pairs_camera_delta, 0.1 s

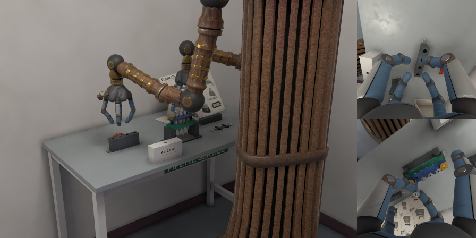R 45 -85 2248, 1 94 35, -80 -21 57, 10, tips 0 -14 162, 119 0 176, 0 15 162, -119 0 176. L -288 5 2107, 1 93 36, -100 4 -8, 50, tips 0 35 179, 35 0 179, 0 -35 179, -35 0 178. Base. Camera 909, -1 -94 -35

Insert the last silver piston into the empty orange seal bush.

R: position x=+1 y=+6 z=+2 grip=-10 thumb thumb_x=+0 thumb_y=+7 thumb_z=-5 index index_x=+0 index_y=+0 index_z=+0 middle middle_x=+0 middle_y=-11 middle_z=-8 ring ring_x=+0 ring_y=+0 ring_z=+0 | L: position x=+0 y=+0 z=+0 rotation rx=+0.0 ry=+0.0 rz=+0.1 grip=+1 thumb thumb_x=+0 thumb_y=+0 thumb_z=+0 index index_x=+0 index_y=+0 index_z=+0 middle middle_x=+0 middle_y=-1 middle_z=+0 ring ring_x=+0 ring_y=+1 ring_z=+0 | base forward=+0 left=+0 turn_left=+0.0
